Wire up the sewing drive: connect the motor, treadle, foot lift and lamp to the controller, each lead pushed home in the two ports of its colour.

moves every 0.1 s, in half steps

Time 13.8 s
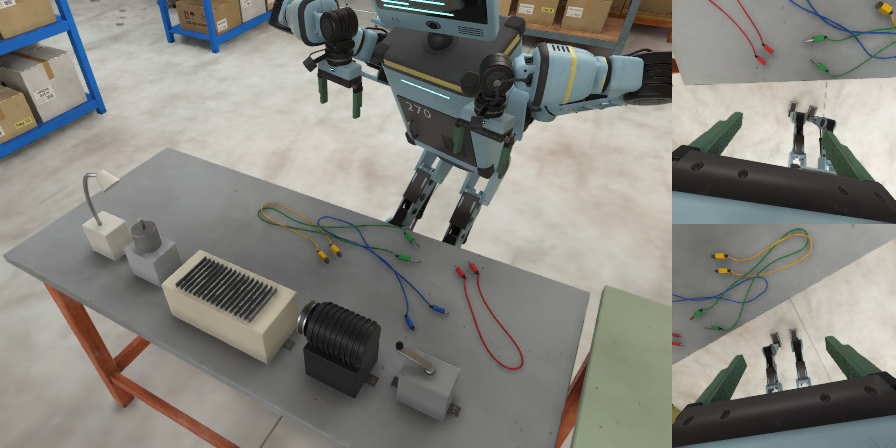C540 R499651544500600499429500571110e463612610 L582661496500600500429500570110e658607486

hold
R500502500 L500502500
Re500496500 Le500494500
R500502500e499492502 Le499488497
R500502500e499488502 Le499482497
Re499486502 L500504500e499478497
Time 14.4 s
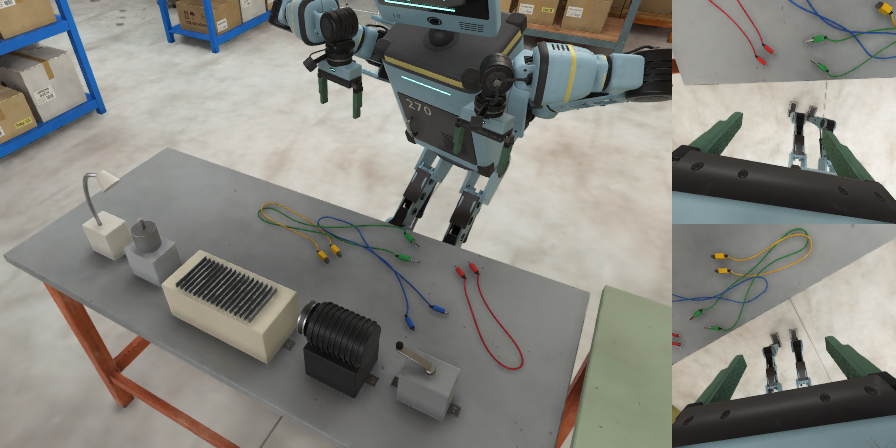C540 R499652544500600499429500571110e463610610 L582661496500600500429500570110e658604486

Re499482504 Le497474497
R500502500e501478504 Le496468499
R500504500e501476504 Le496464499
Re503474505 Le494460498
Re504470506 L500502500e492454499
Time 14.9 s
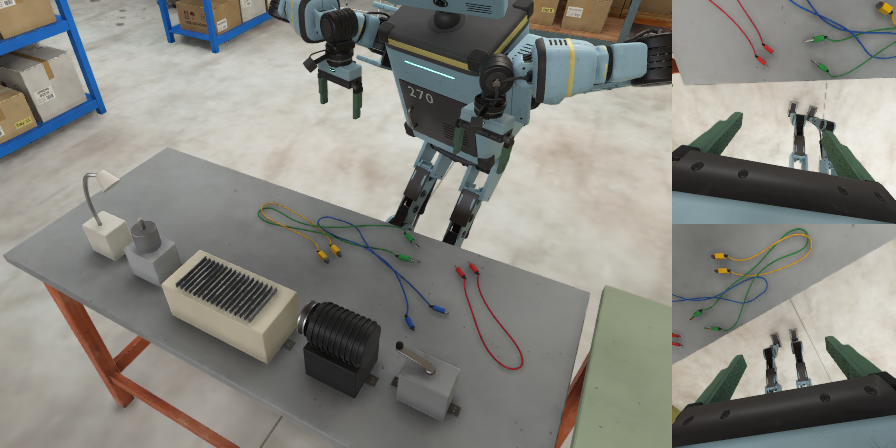C540 R499652544500600499429500571110e463604612 L582661496500600500428500570110e657595485

Re506470506 Le489452501
Re509470505 L502502501e489454501
Re513468506 Le489452503
Re515470507 Le485454506
R500502500e515474507 L501500503e485458506
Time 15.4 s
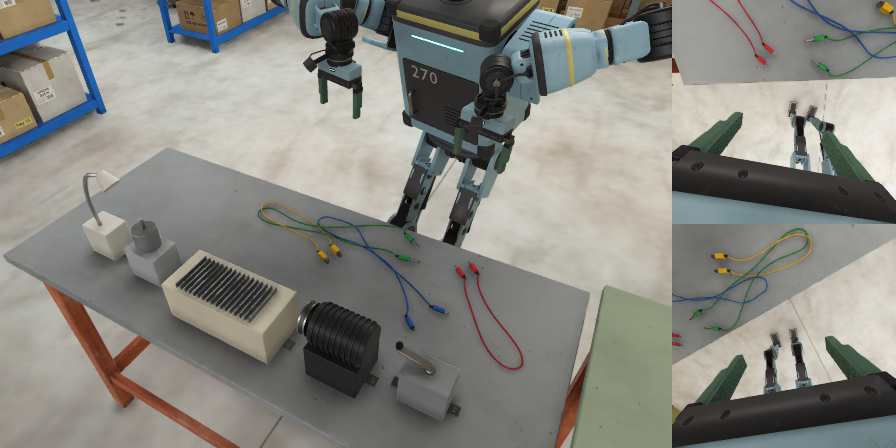C540 R498652544499600499429500571110e466595613 L582661496500600500428500570110e654582486

Re515478507 Le487466506
R500496500e515478507 Le491470508
Re511486504 Le492480506
R500496500 L500496500
Re505492504 Le501492504
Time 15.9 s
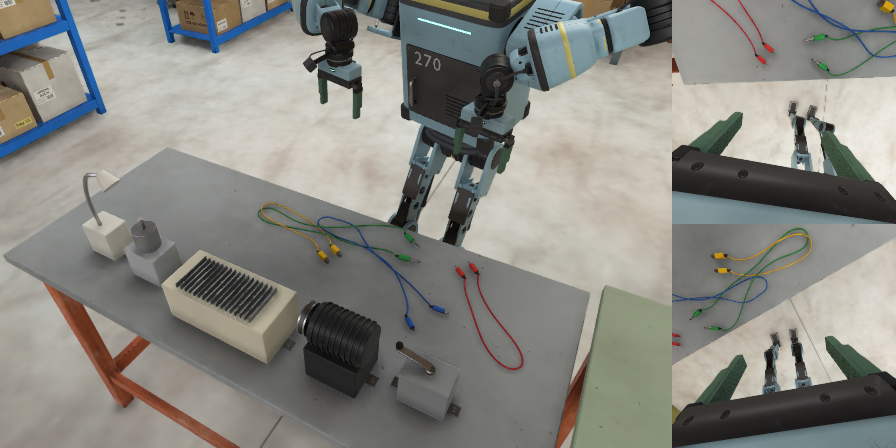C540 R498652544500600499429500571110e469591615 L582661496500600500428500570110e652575488

L500498500
hold
hold
hold
hold
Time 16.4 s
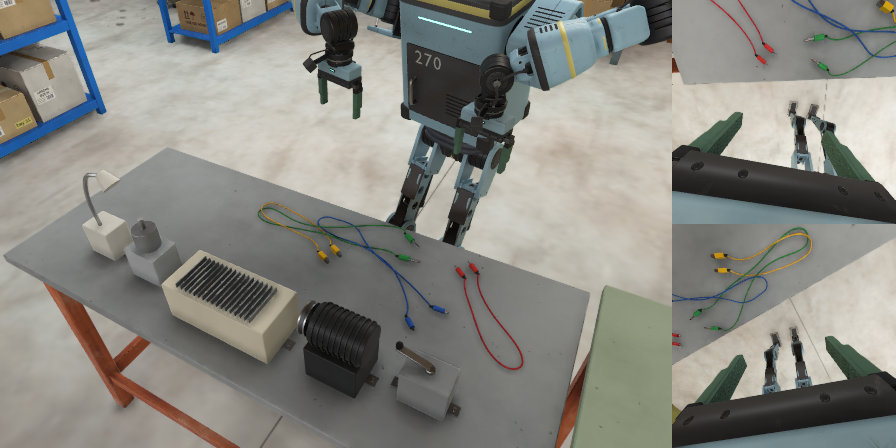C540 R498652544500600499429500571110e469590615 L582661496500600500428500570110e651575488

B502499501
B509495507
B520488516
B531481525
B541476532
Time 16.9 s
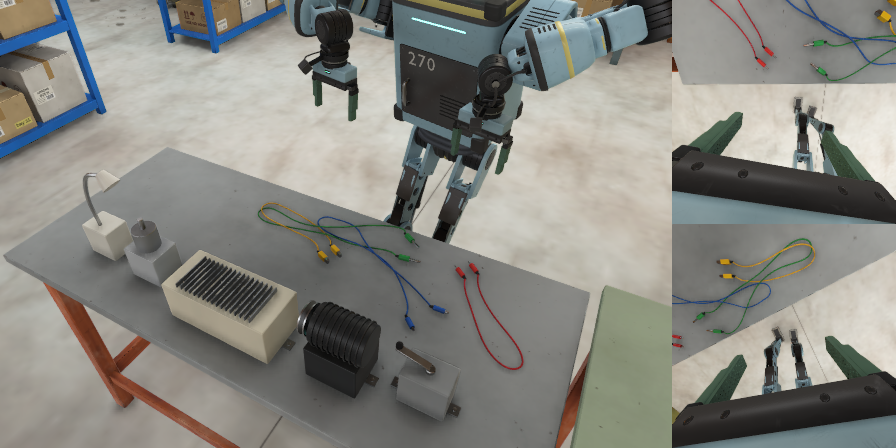C540 R493651538499600499426500568110e460590607 L579661494499600500425500567110e648575488

B548472537
B553470541
B553470542
B552471541
B546474536
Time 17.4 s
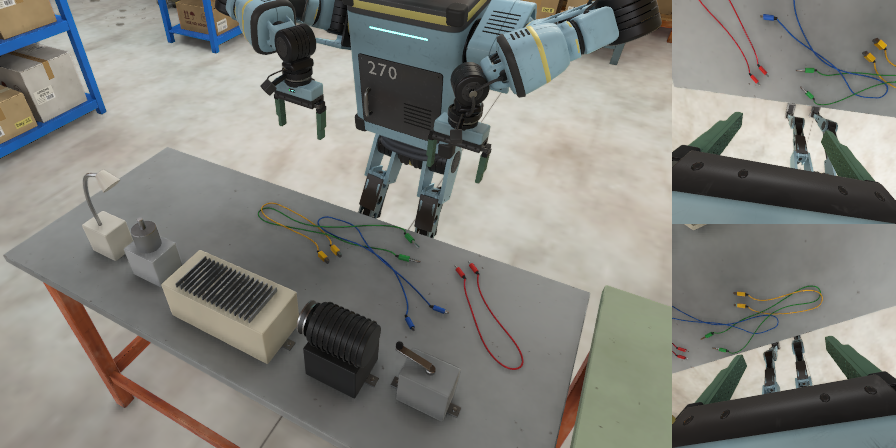C540 R473652514500600499417500556110e431590578 L564661483500600500416500555110e634575489

R504498501 B539478531
B529483523
B518489514
hold
hold
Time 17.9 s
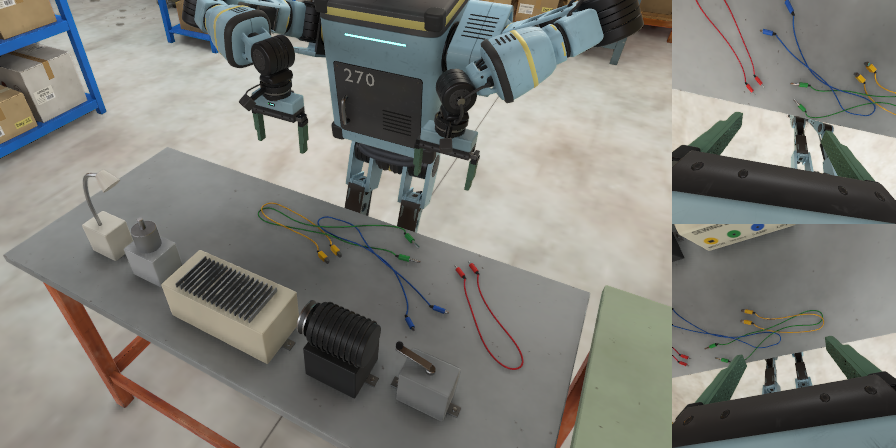C540 R464652501500600500413500549110e418590562 L557661477500600500412500548110e627575488

hold
hold
hold
hold
hold
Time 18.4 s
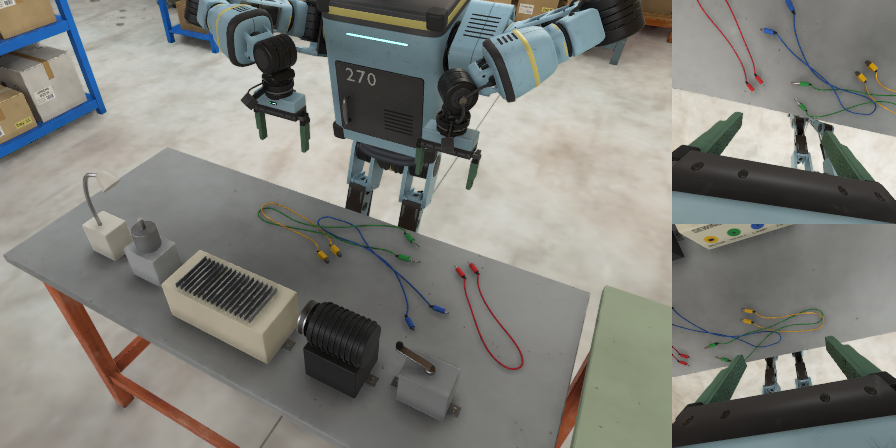C540 R465652501500600499413500550110e418590562 L558661478500600500412500548110e627575488

hold
hold
L501500496
L508498488497498501500
L516496478495498503500
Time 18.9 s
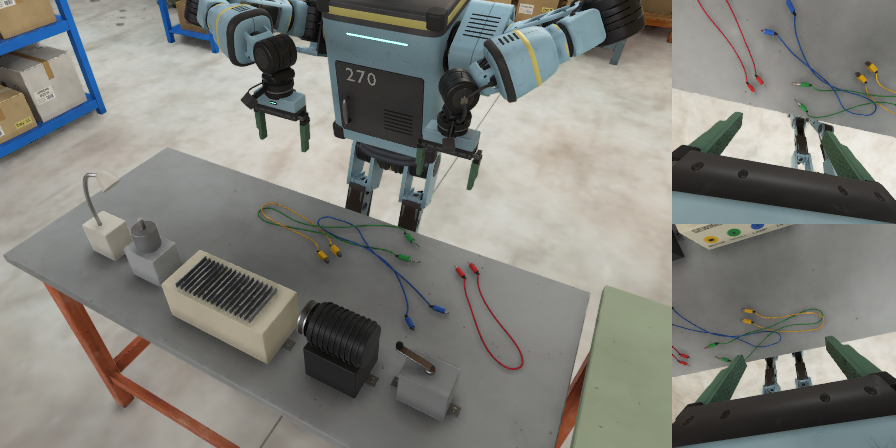C540 R465652502500600499413500550110e418590562 L559661477499600499412500548110e628575488

R502500501 L525494468492496504500e530506516
L534494461490494505500e537506523
L540492454487494506500e546516526
L546492450485494506500e552524528
L550500449487496506500e552532528
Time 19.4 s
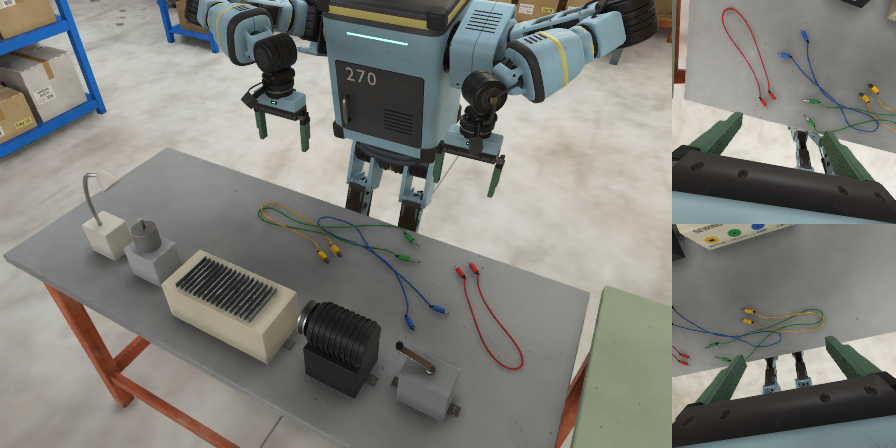C540 R465651502500600499413500550110e418590562 L568659466494599489410500544110e640579495

L552504450487496506500e556540529
L552506452487496506500e558548530
R500498500 L549512455487498508500e552556528
L543522459487500506500e546566521
L533528465487502506500e535572516
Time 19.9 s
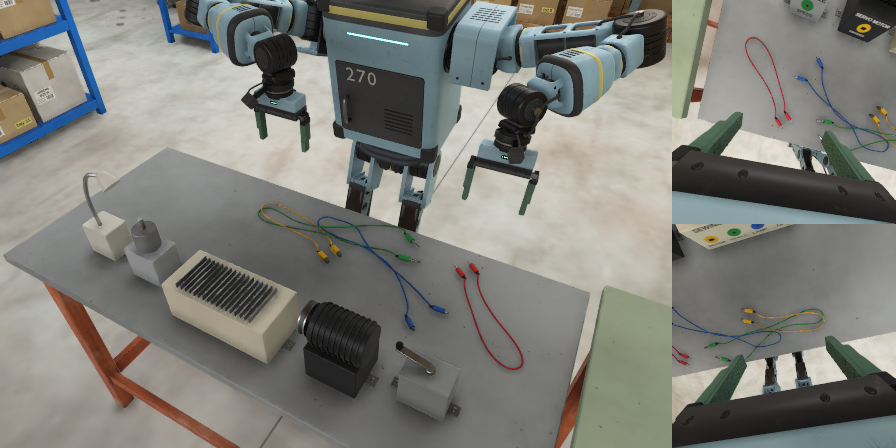C540 R465651502500600499413500550110e418590562 L581662453487597478409498542110e654594502

L521534469489504507500e528574511
L509536473492508506500e519574506
L497534476492512506500e509570499
L486538479492512504500e503572491
L477532480491512503500e495568490
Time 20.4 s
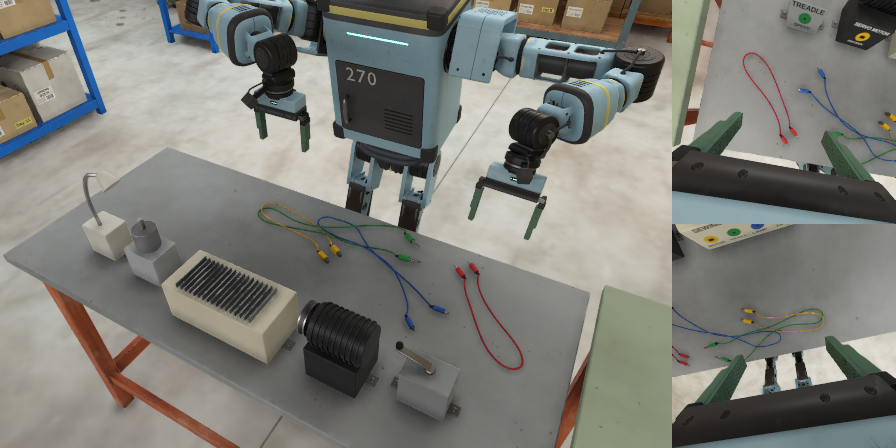C540 R465651502500600499413500550110e418590562 L583671445479593471413496550110e659614503

L471536486493514502500e487562487
L466524487491514501500e488548485
L466518489491514501500e484540484
L471518492496512501500e482534484
L475512494496510501500e485524487
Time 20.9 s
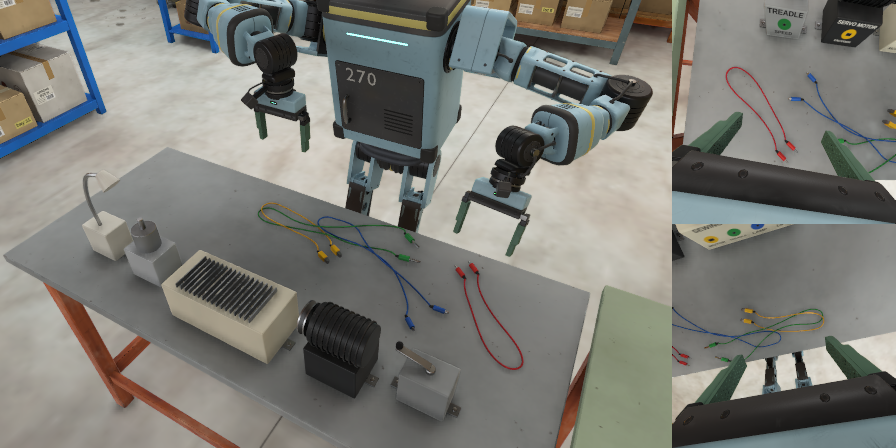C540 R465651502500600499413500550110e418590562 L574678442474591468421499561110e655627498

L480510496496506501500e489516490
L490504499498504499500
L497500501500502500500
L500500500
hold
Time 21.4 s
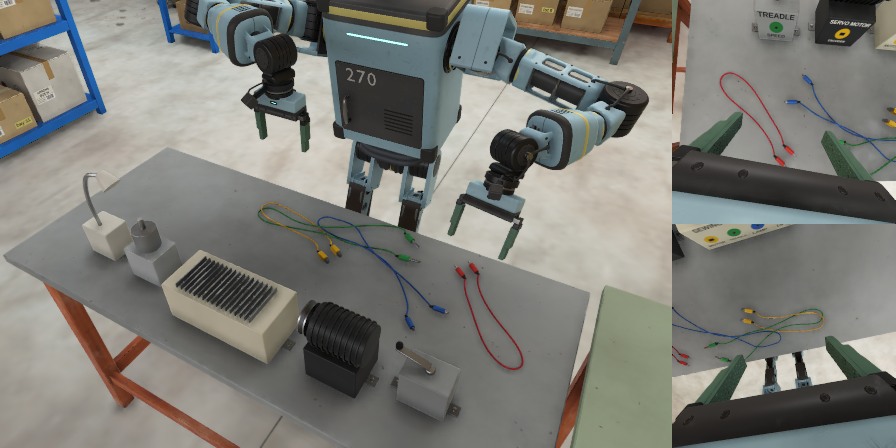C540 R465652502500600499413500550110e418590562 L572680441473591467423500564110e654629497

hold
hold
R502500501501502498500
R510502501500504494500
R523506501500506487500
R535506501502510480500e496510499
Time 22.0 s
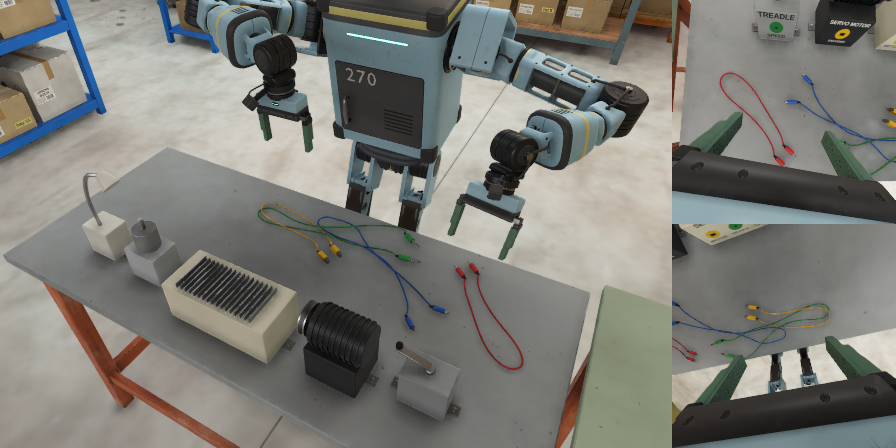C540 R468652502507600500415506553110e417591562 L572680441473591467423500563110e654629497

R548506501503516472500e496510499
R559504500505522466500e494516500
R567498501507526460500e491522501
R574492499509530454500e491526501
R579486497513536447500e489530503
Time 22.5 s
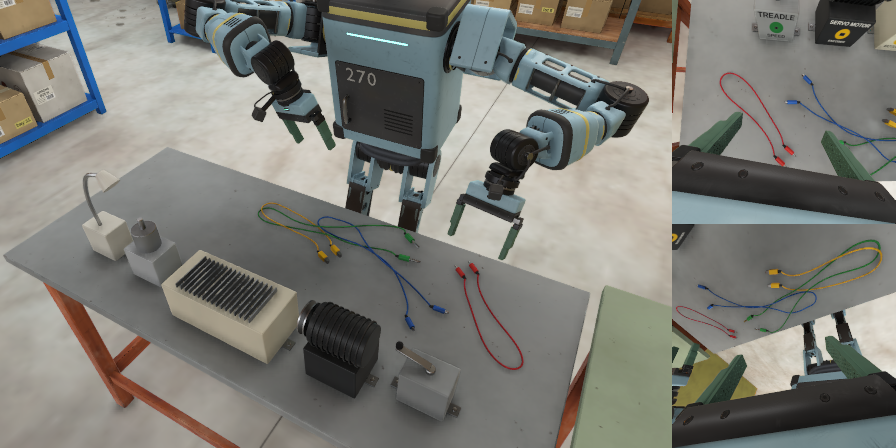C540 R486652502542591500437529572110e416596562 L572680441473591467423500563110e654629497

R581474491517540442500e489532503
R579462484522546440500e489534503
R573448476530552436500e488538504
R561440468535556432500e487542506
R546434456540558429500e487542508
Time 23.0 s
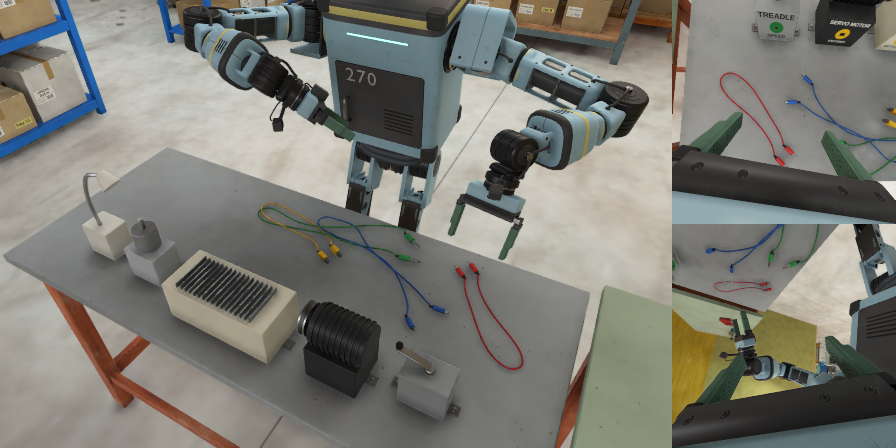C540 R505639495584553487498527596110e413605563 L572680441473591467423500563110e654629497

R526432446547560427500e487544508
R505436434554562425500e488548511
R483444425561564425500e489548513
R461456420565564425500e489548513
R441480417569562424500e489550513
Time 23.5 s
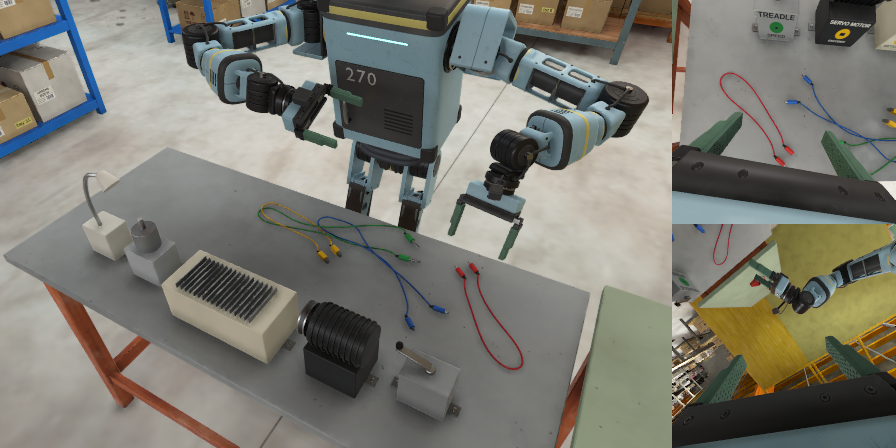C540 R502625476586507450548456576110e410617566 L572680441473591468423500563110e654629497

R424504418573562425500
R411526426575560426500
R404554439577560426500
R404578453576558430500
R408594472576556435500e495542522
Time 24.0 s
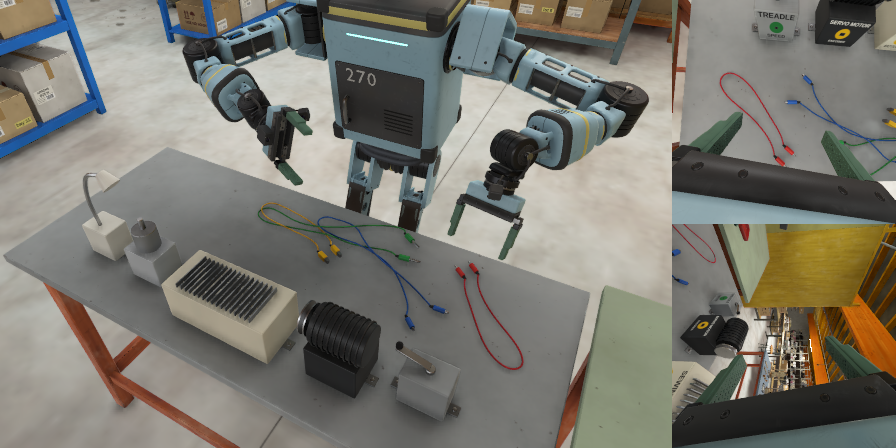C540 R477638459549510414516401497110e408629570 L572680441473591467423500563110e654629497

R415610491576554437500
R427618510574550440500
R439622526571548445500
R453620541569546451500e499532521
R465616554568542455500e500532519
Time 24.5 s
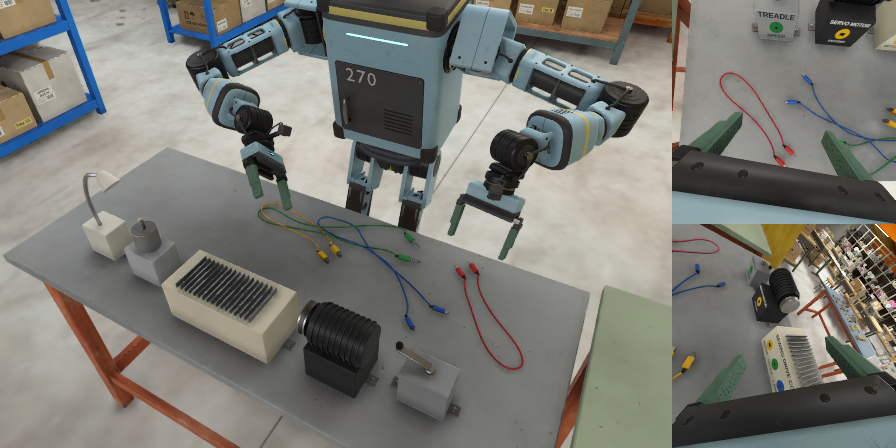C540 R460670465525551418453432444110e407639576 L572680441473591467423500563110e654629497

R475602561564536460500e500526519
R484592566557532466500e501522517
R493576567551530473500e499518515
R498566565546526475500e500518513
R501552559540520480500e501514511
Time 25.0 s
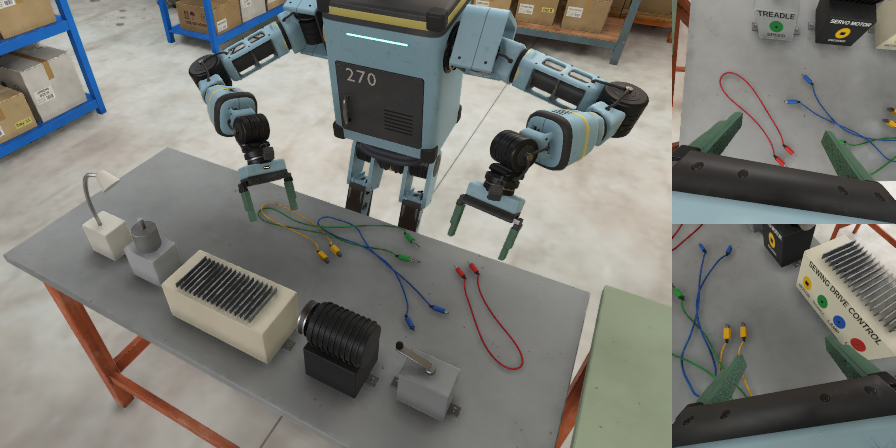C540 R457692483524579444422481440110e407645581 L572680441473591468423500563110e654630497

R503538549535516484500e501510509
R505532542527512488500
R505524531520508492500
R502512520512506496500
R501504509505502497500
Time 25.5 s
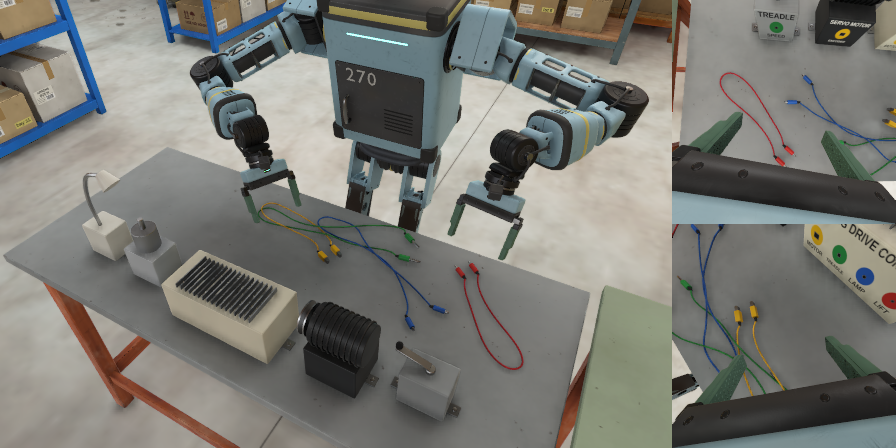C540 R458698492527586457416500446110e407647583 L572680441473591467423500563110e654629497

hold
hold
R501500498502500501460
R508502494503500503460
R519506487506500506460
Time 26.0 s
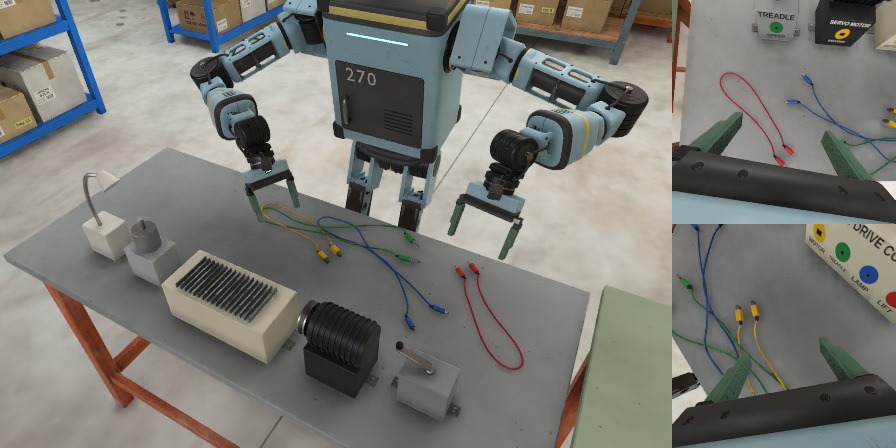C540 R459699491526588459416500446087e407647582 L572680441473591467423500563110e654629497

R535512478514500509460
R550516470521500513460
R563518464524500516467
R569520457526500517500
R571522458528500518500
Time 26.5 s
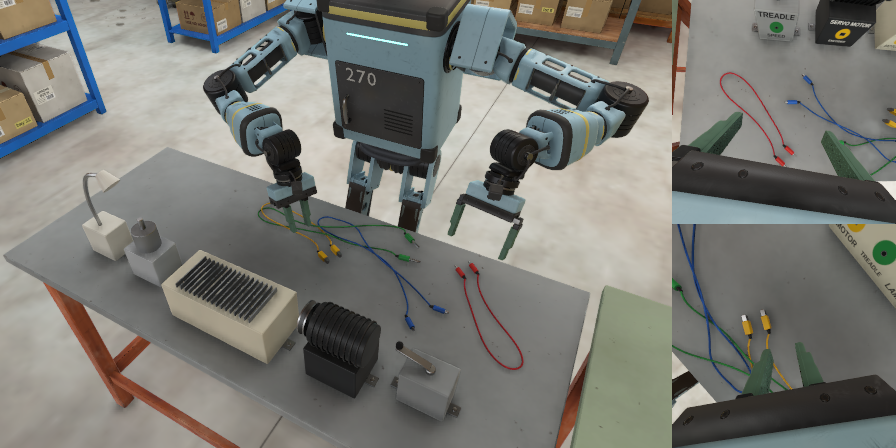C540 R474704482514597479416500446032e421647560 L572680441473591467423500563110e654630497

R571520458527500520500
R565520463525500519500
R557516466522500516500
R542512476516500509500
R526506485508500507500
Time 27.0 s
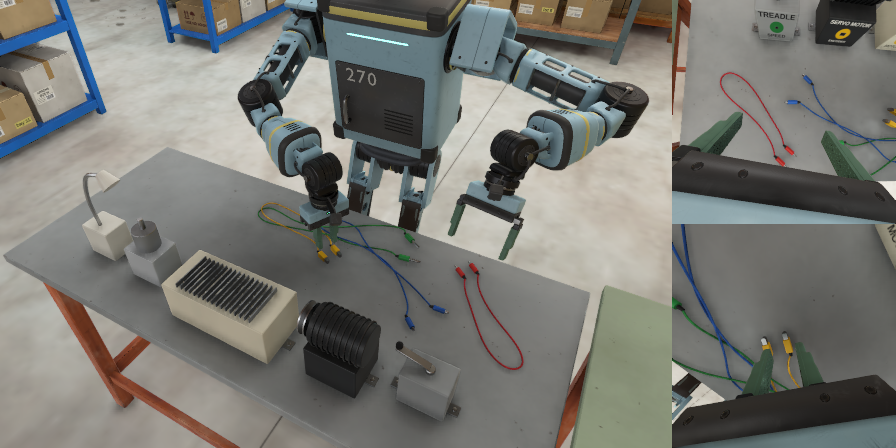C540 R489708473501600499416500446032e447645539 L572680441473591467423500563110e654630497

R511504493503500503500
hold
R498500499500500500500
hold
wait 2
R497512501500498500500
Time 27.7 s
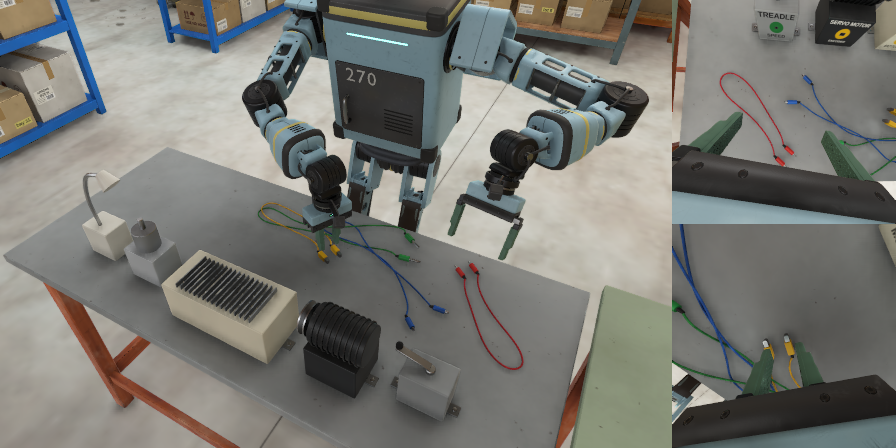C540 R490708473500600500416500446032e451645538 L572680441473591467423500563110e654629497

R494526504500496500500
R491546508500494500500
R489558507498492499500e499520508
R492554506
R495540503500498500500
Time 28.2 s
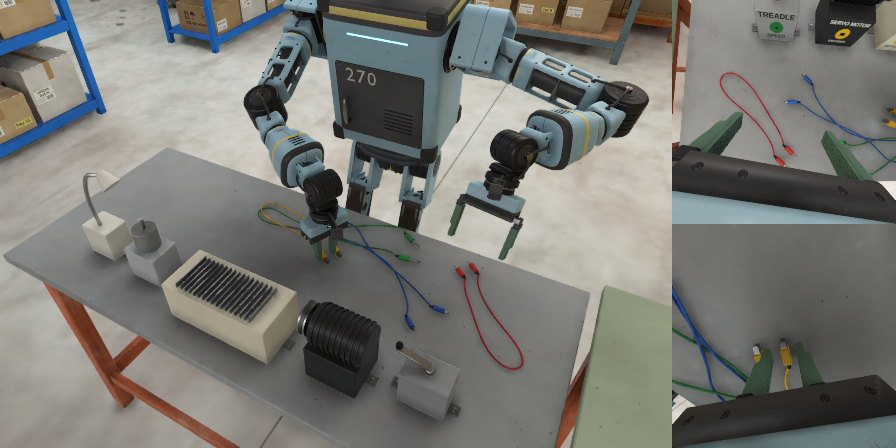C540 R488720474500600500419500442032e451649540 L572680441473591467423500563110e654629497

R499530502
R500522500
R500512500
hold
hold
hold
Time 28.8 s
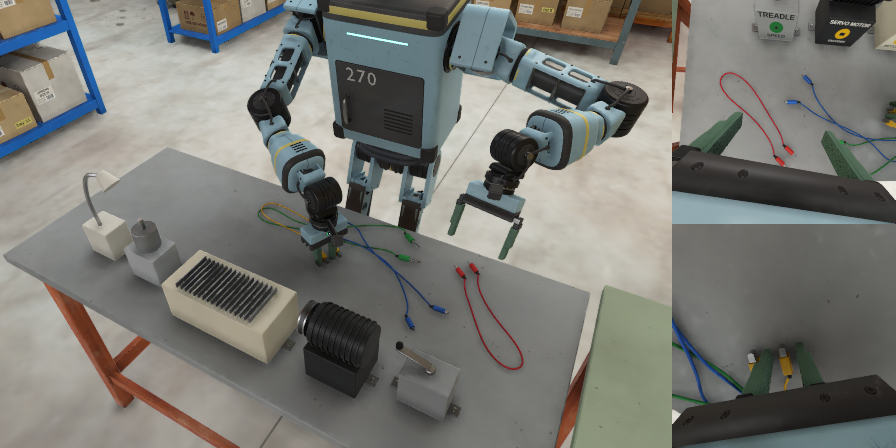C540 R488724474499600500419499441032e453651540 L572680441473591467423500563110e654630497

hold
R500504500501500498468
hold
hold
hold
hold
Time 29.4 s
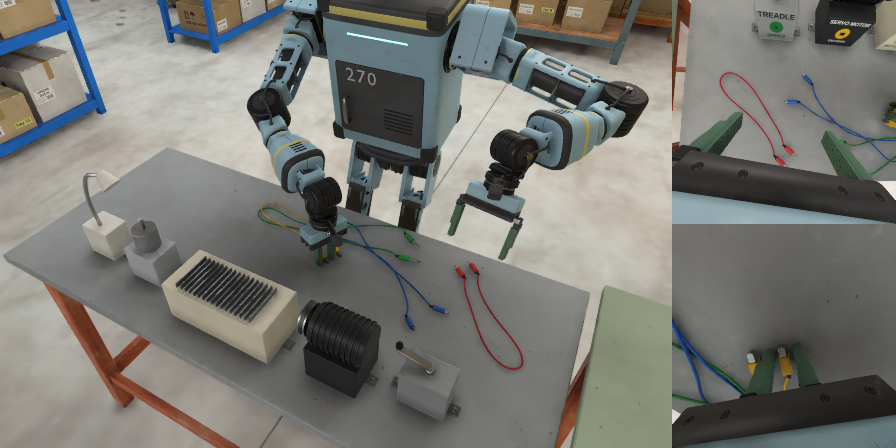C540 R487724474500600500419500441019e452651540 L572680441473591467423500563110e654630497

hold
hold
R501504503500500500500
hold
hold
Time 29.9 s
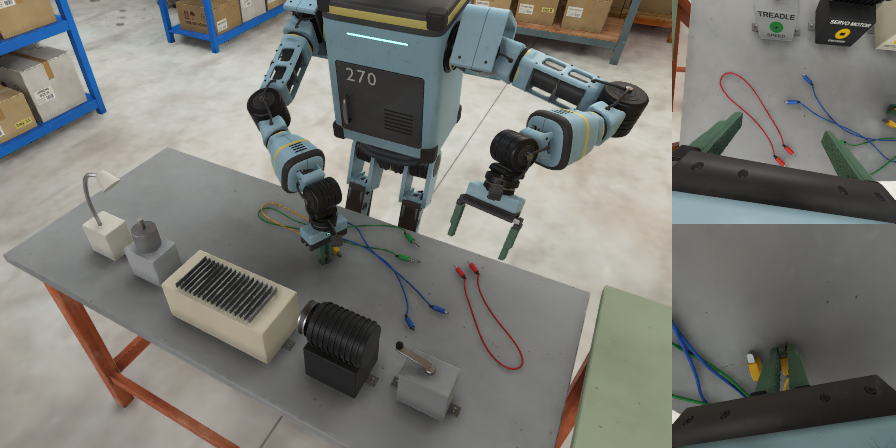C540 R487724474500600500419500441011e452651540 L572680441473591467423500563110e654630497

R501498503503504497500 L500500500500500500460
R502490501504508495500 L500500500500500500460
R500478500505516491500 L500500500500500500460
R500468500508522488500 L500500500500500500460
R500462500509526484500 L500500500500500500460
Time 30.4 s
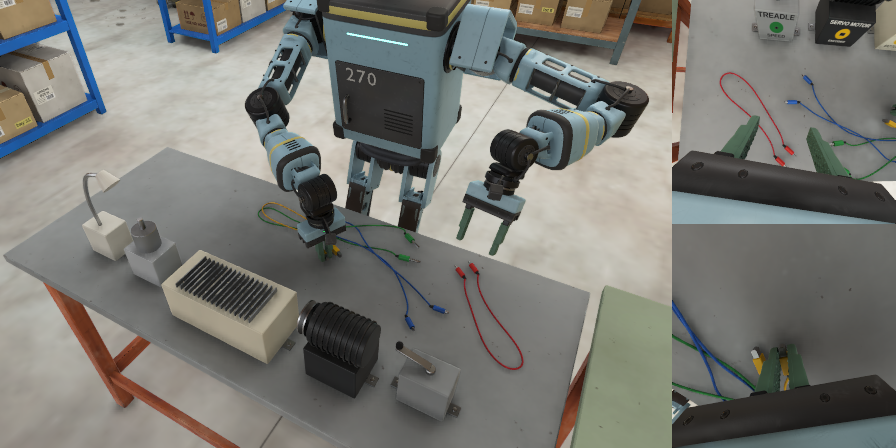C540 R488720474506600503413507451011e451650540 L572680441473591467423500563059e654629497

R501458498508528482500 L497500501500500500473
R501458498508530482500 L489500509503498503500
R500460500508530482500 L475500517506498506500
R501464503506528481500 L454500531511498510500
R498470506504528480500 L434498546516496516500
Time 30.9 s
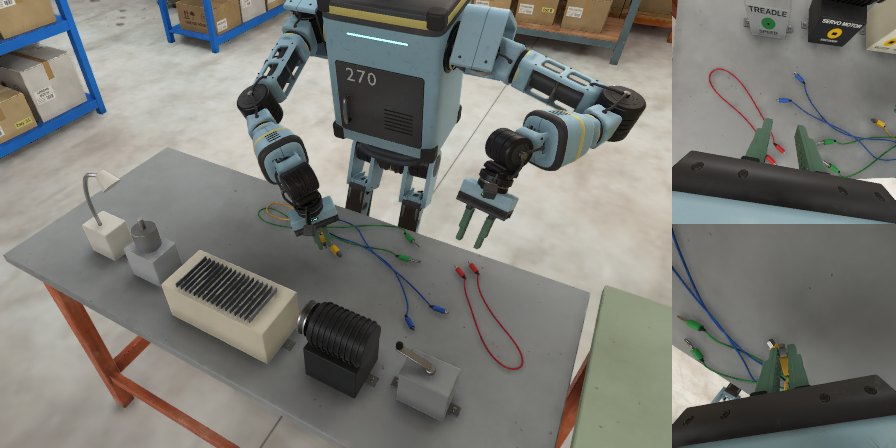C540 R488709474525597506406526477011e446649542 L566680445469591471422493562032e652633496

R495476509504530480500 L421498554517494518500
R492480510502530480500e460510527 L413498558518492521500
R494484513501530479500e458512532 L412498562520494523500
R492486512501528479500e460518537 L412496562520494523500
R491486514501528479500 L412496562520494523500
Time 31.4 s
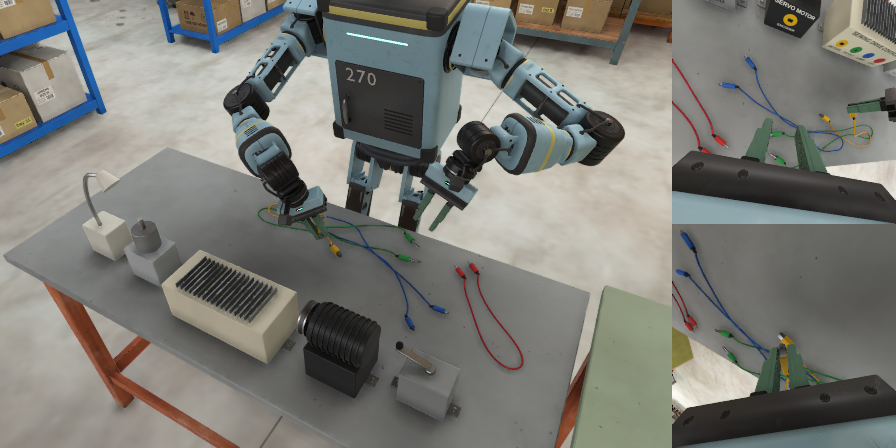C540 R486704477543590498410543503011e435653550 L543679461453587485422468554032e642646491

R491490514498528480500 L413500560520496523500
R492488512496530480500 L413498560520496523500
R492488512496530480500 L413496560520494523500
R491488514496528480500 L415496560518496523500
R491488514494528481500 L412500562517496525500
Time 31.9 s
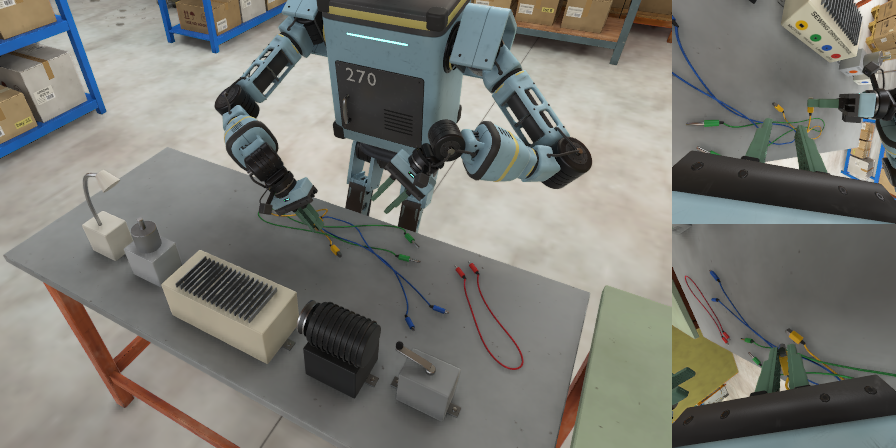C540 R484701481557580482424560525011e426659563 L520678477436577497430443543032e628661489

R492488512493528483500 L413508553514496521500
R492488510492524485500 L413518545511496516500
R495492509496518488500 L420530531508498513500
R496496505496512492500 L432540520506500508500
R499498502 L453536508
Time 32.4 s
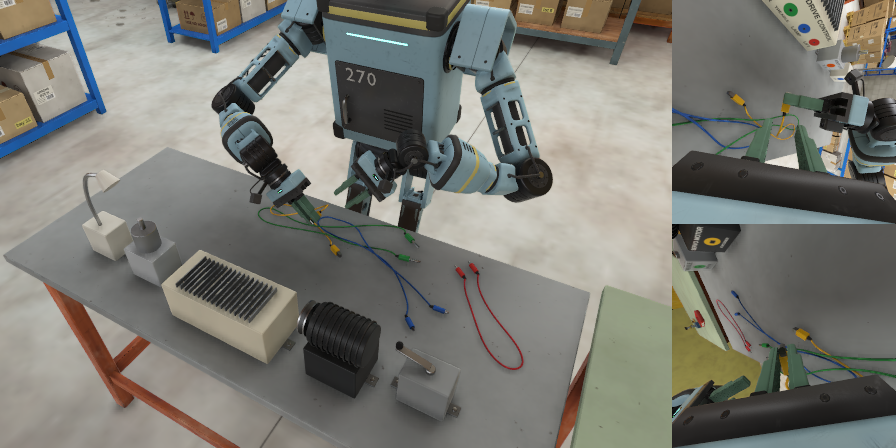C540 R482698483561571465438570535011e421664574 L498684488426567503438429535032e611675493

L472524503
L487512500
hold
L500500500
hold
hold
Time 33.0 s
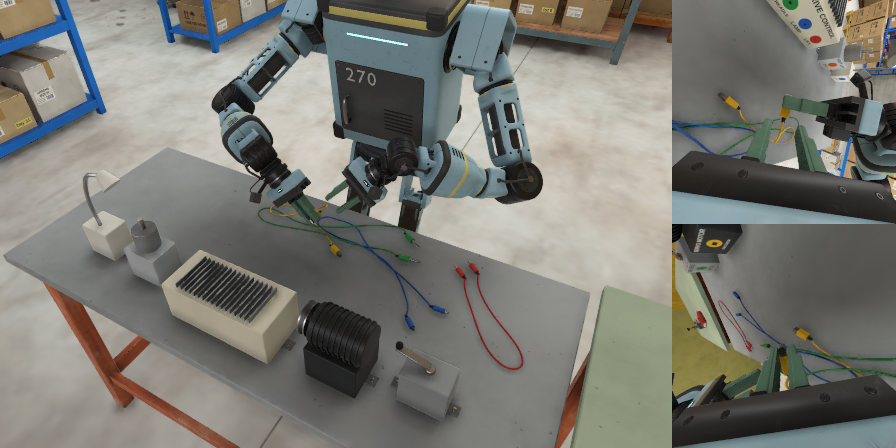C540 R482698483561571465438570535011e421664574 L494688488425567503438429535032e607677494

L489508501
L477520501
L461534502499500502500
L453540501e463516509
L461534502e468512506
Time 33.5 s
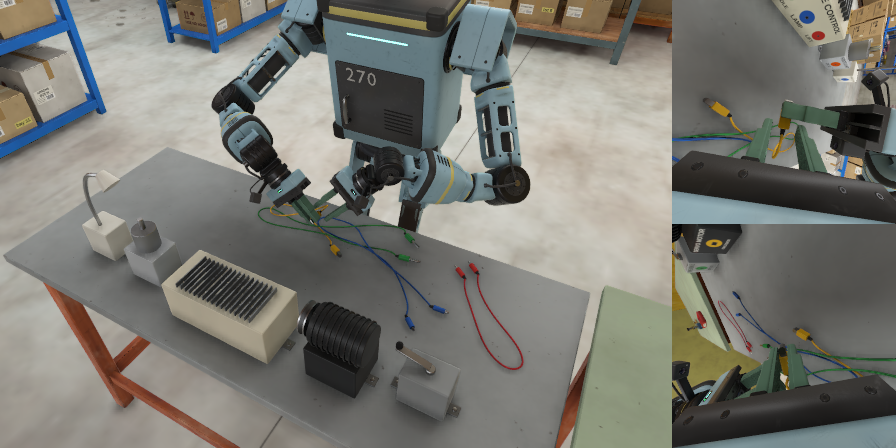C540 R482698483561571465438570535011e421664574 L485695489425566503439429535032e601680495

L474522502e479508506
L487512502e491504503
hold
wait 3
L503498499
L505496497
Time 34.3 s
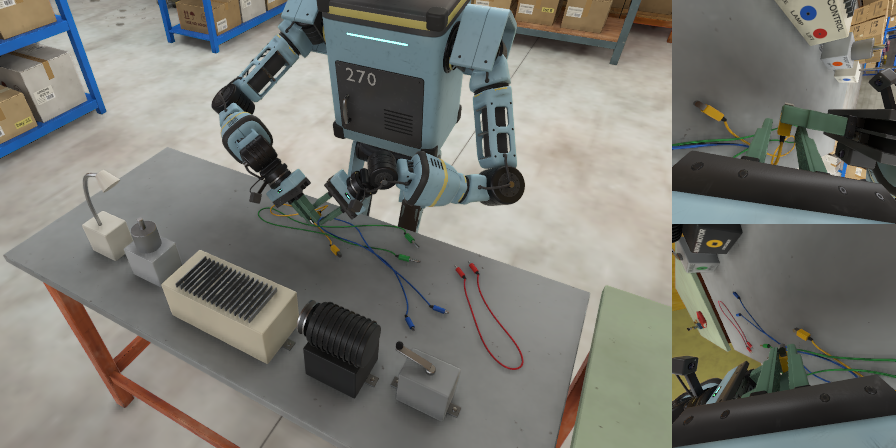C540 R482698483561571465438570535011e421664574 L483697489425566503439429535032e598681496

L504496499
L502498501
hold
hold
L500500500500500500468
hold
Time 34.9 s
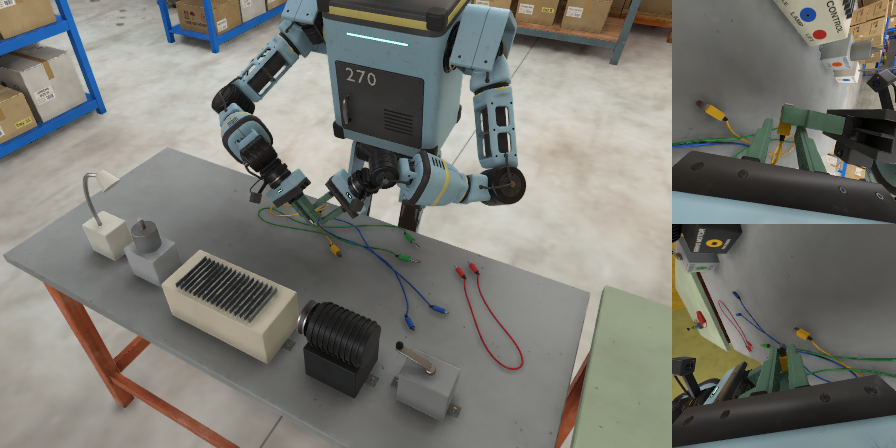C540 R482698483561571465438570535011e421664574 L483697488425566503439429535025e599681496

hold
hold
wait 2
R500500500500500500521
hold
hold
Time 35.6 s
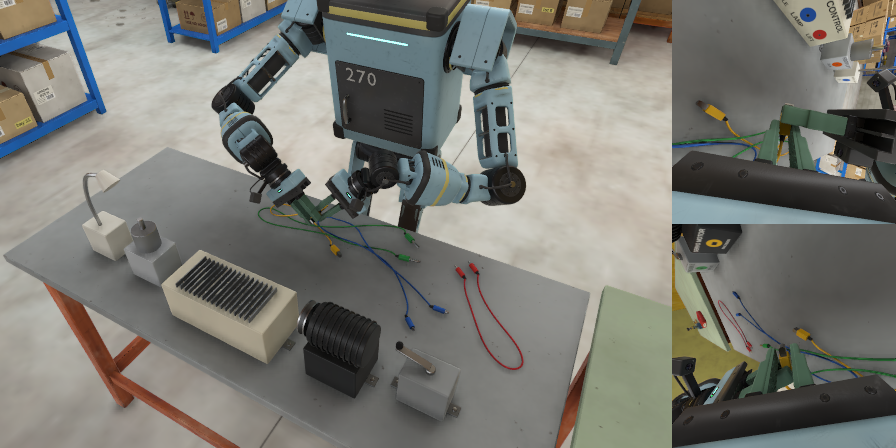C540 R482698483561571465438570535026e421664574 L483697488425566503439429535014e599681496

hold
hold
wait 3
R495494503
R487484508
R469468517
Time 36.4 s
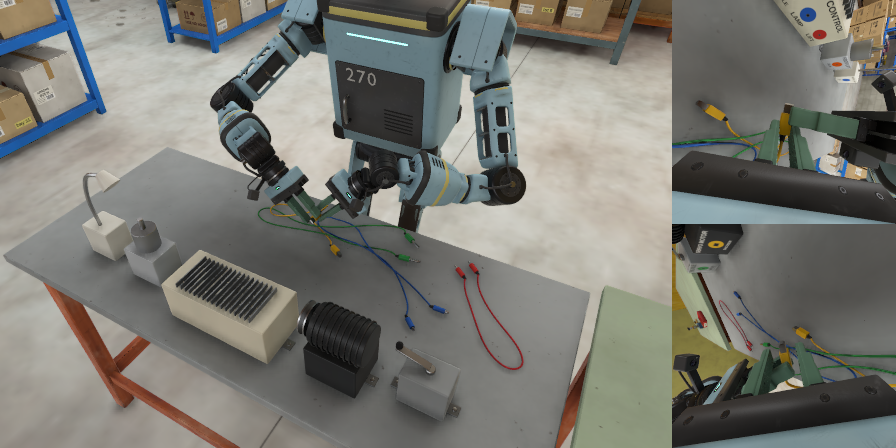C540 R480696485561571465438570535032e420663575 L483697488425566503439429535014e599681496

R449452527499502502500e461468529
R430452540501502509500 L497502497497500497500
R417470555503502518500 L489502488496500494500
R410484561503502524500 L478504472492498487500
R408492562503502528500 L466506455487500477500
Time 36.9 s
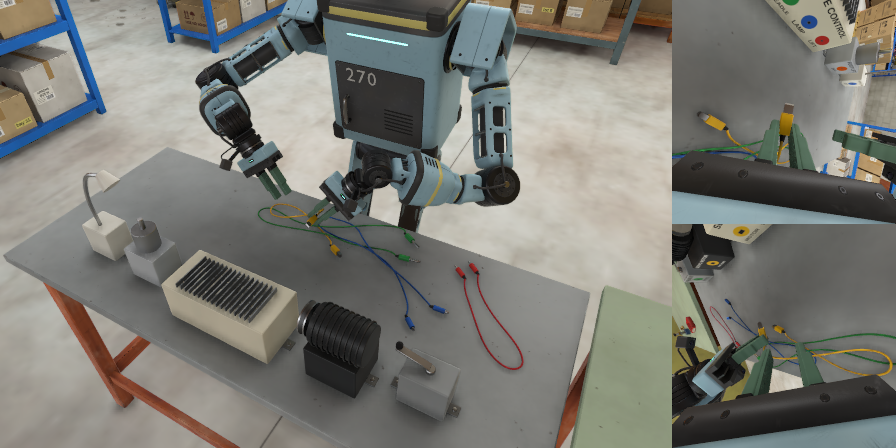C540 R459687498549580465429560537032e408654588 L480697484430571499434435538014e594680494

R404494561502502532500 L457508446485500470500
R401496562502502532500 L453508438482500467500
R403496565500500532500 L451510438480500466500
R405496565500500532500 L452508436480500466500
R405496565499500534500e482454574 L452508436482500467500
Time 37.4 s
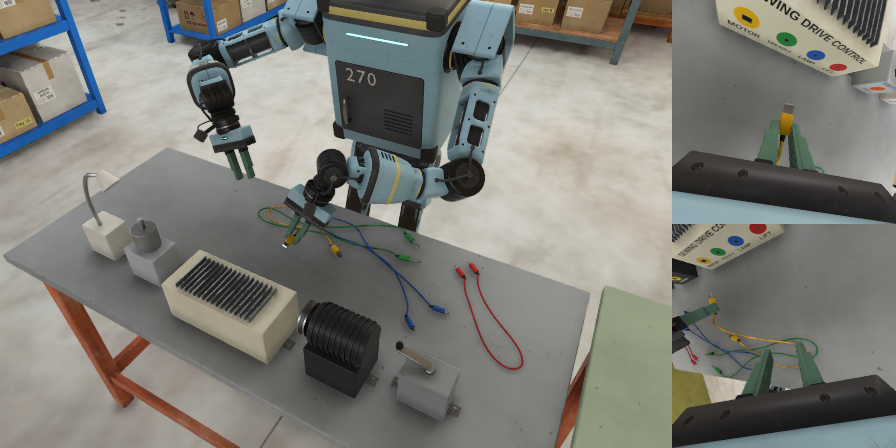C540 R433685516522591465415536538032e401644607 L467700467455588486418466547014e569669486

R406494562498498533500 L452508436482500467500
R406494562498498531500 L453506438481498468500
R410496561499498529500 L457506444482498471500
R413494558497496528500 L464506455485500474500
R417494555496496530500 L473504466489500482500
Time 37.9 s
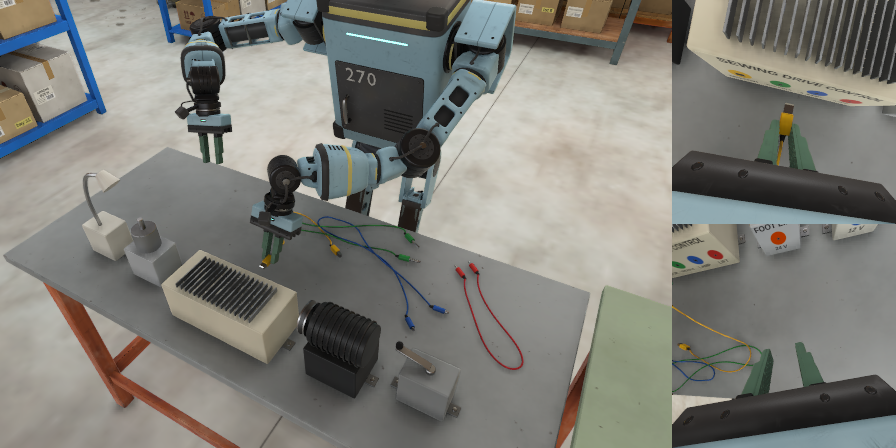C540 R408684532497593462407511535032e399632627 L455701453480594472413496549014e542652490

R424496551498496527500 L484502478493500489500
R446496537498496518500
R465498522498498512500 L499500497
hold
R497500501
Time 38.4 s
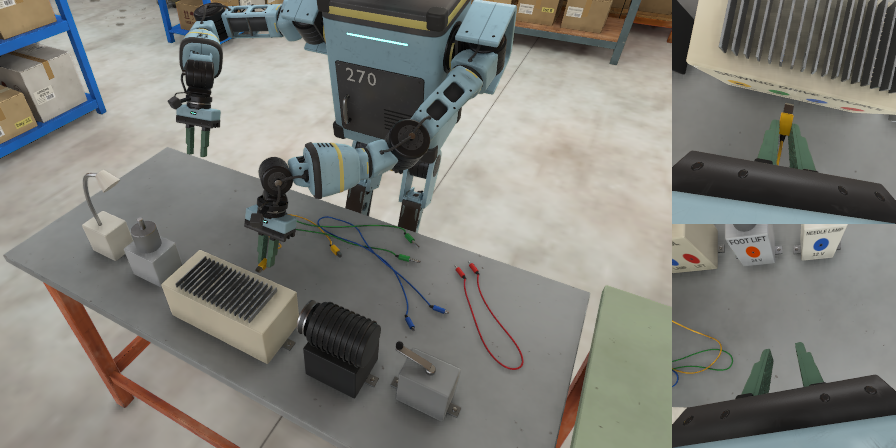C540 R398683539486591461406499533032e401626637 L454701451483594470413500549014e536648493

R500500500
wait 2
L510506495
L523514487
L541526478
L553532473
